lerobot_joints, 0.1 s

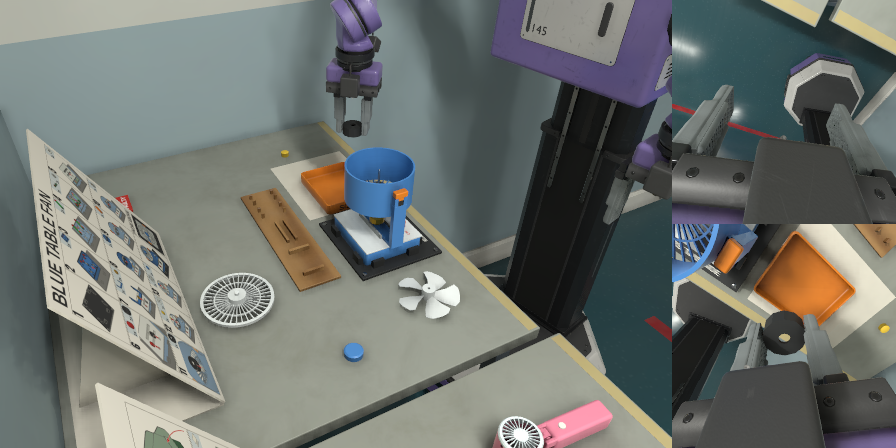R joints 133 35 34 110 -44 -67 30, 477 -202 170, 0 0 -100, 60 -80 0, 39. L joints 164 17 -9 123 -10 -46 16, 410 334 207, 0 0 -100, 0 -100 0, 94. Torso joints 784. Base. Camera 1108 516 668, -50 -61 -61, -77 63 0
{"right_j1.pos": 133.1, "right_j2.pos": 35.1, "right_j3.pos": 34.2, "right_j4.pos": 109.7, "right_j5.pos": -43.7, "right_j6.pos": -66.7, "right_j7.pos": 30.1, "right_grip.pos": 41, "left_j1.pos": 163.7, "left_j2.pos": 17.3, "left_j3.pos": -9.0, "left_j4.pos": 123.1, "left_j5.pos": -9.9, "left_j6.pos": -46.3, "left_j7.pos": 15.7, "left_grip.pos": 100, "t1.pos": 784.2, "forward.pos": 0.0, "left.pos": 0.0, "turn_left.pos": 0.0}

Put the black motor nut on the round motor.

{"right_j1.pos": 128.5, "right_j2.pos": 34.8, "right_j3.pos": 42.9, "right_j4.pos": 106.3, "right_j5.pos": -43.2, "right_j6.pos": -73.6, "right_j7.pos": 7.0, "right_grip.pos": 30, "left_j1.pos": 163.7, "left_j2.pos": 17.3, "left_j3.pos": -9.0, "left_j4.pos": 123.0, "left_j5.pos": -9.9, "left_j6.pos": -46.4, "left_j7.pos": 15.6, "left_grip.pos": 100, "t1.pos": 783.9, "forward.pos": -0.1, "left.pos": 0.0, "turn_left.pos": 0.0}
